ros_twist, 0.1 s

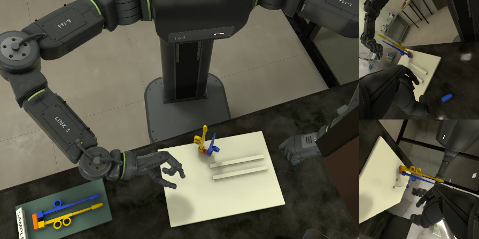R 542 -130 139, 63 62 -46, -68 73 4, 10, tips 13 23 104, 13 56 106, 5 36 62, -8 34 56, -18 33 50. L 509 199 84, 19 7 -98, 27 95 12, 17, tips 14 -18 91, 15 -58 92, 5 -37 62, -8 -34 56, -18 -33 50. Base. Camera 715 -152 898, -40 6 -91, 14 99 0

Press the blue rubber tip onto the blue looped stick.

right_twist: {linear: {x: 0.000, y: 0.000, z: 0.000}, angular: {x: 0.00, y: 0.00, z: 0.00}}
right_gripper: {position: 0.011}
right_thumb: {thumb_x: 0.000, thumb_y: 0.000, thumb_z: 0.000}
right_index: {index_x: 0.000, index_y: 0.000, index_z: 0.000}
right_middle: {middle_x: 0.000, middle_y: 0.000, middle_z: 0.000}
right_ring: {ring_x: 0.000, ring_y: 0.000, ring_z: 0.000}
right_little: {little_x: 0.000, little_y: 0.000, little_z: 0.000}
left_twist: {linear: {x: -0.001, y: 0.034, z: -0.124}, angular: {x: -0.19, y: 0.00, z: -0.24}}
left_gripper: {position: 0.015}
left_thumb: {thumb_x: 0.001, thumb_y: -0.025, thumb_z: 0.000}
left_index: {index_x: 0.000, index_y: 0.000, index_z: 0.000}
left_middle: {middle_x: 0.000, middle_y: 0.000, middle_z: 0.000}
left_ring: {ring_x: 0.000, ring_y: 0.000, ring_z: 0.000}
left_little: {little_x: 0.000, little_y: 0.000, little_z: 0.000}
cmd_vel: {linear: {x: 0.000, y: 0.000}, angular: {z: 0.00}}
